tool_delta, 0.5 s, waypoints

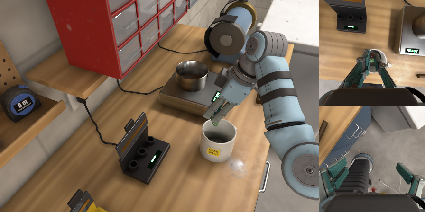R 706 407 815, 0 100 0, 95 0 31, 120. L 125 484 467, -32 94 15, 37 -2 93, 12. Camera 653, -3 70 72, 100 5 0

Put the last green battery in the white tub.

R500500500500500500501 L485513499500498500488
